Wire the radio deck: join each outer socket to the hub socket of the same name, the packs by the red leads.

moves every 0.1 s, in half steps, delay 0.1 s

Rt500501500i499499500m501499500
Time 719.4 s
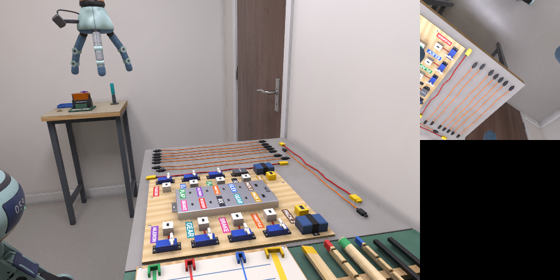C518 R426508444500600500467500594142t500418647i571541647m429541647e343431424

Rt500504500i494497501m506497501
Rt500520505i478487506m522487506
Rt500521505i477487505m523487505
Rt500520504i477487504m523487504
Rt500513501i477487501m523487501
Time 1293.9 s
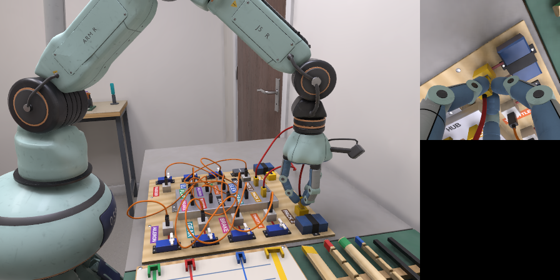C518 R547576386500600500420500440007t500490648i508505646m489509648e478463400

hold
hold
R503500499
R504502500
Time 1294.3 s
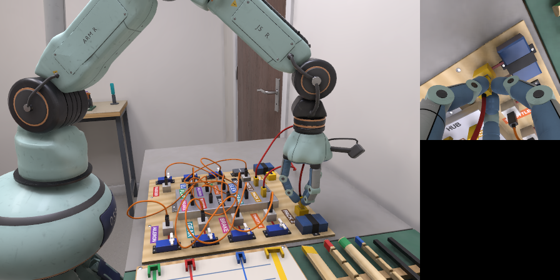C518 R547576386500600500420500440007t500490648i508505646m489509648e478462400

R504502500
R504502500
R504504500
R503506499
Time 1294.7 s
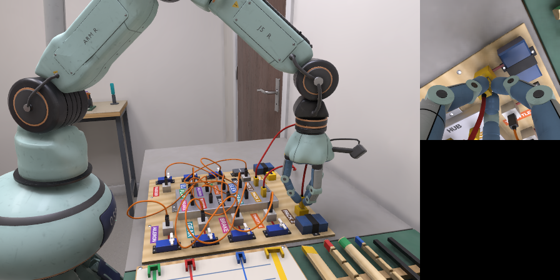C518 R548576386500600500420500440007t500490648i508505646m489509648e479463400

R500508500
R500508500
hold
hold
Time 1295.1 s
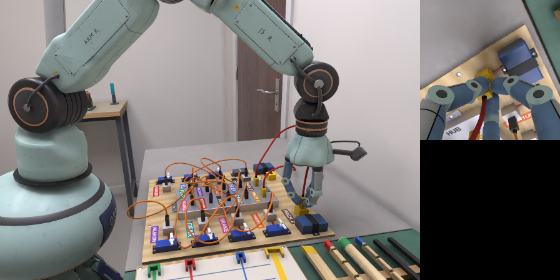C518 R548577386500600500420500440006t500490648i508505646m489509648e479464399

R500500500
hold
hold
Rt500488500i510505500m492504500
Rt500488497i511506500m490506499
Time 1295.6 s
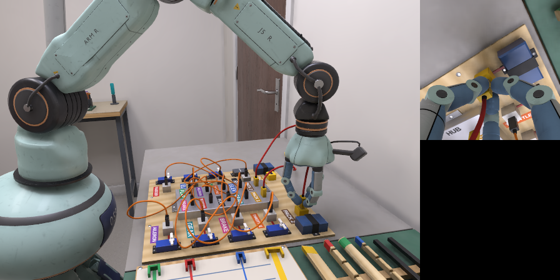C518 R548577386500600500420500440007t500490648i508505646m489509648e479464399

Rt500488497
Rt500490499m494503500
Rt500496501m498500500
Rt500500502m500498500
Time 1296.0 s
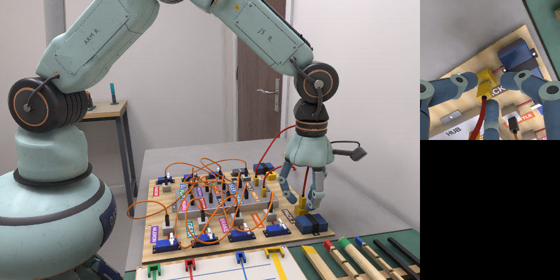C518 R548577386500600500420500440032t500475645i519511646m479514647e479464399

hold
Rt500502500i501500500
hold
hold
R497494507500488500500
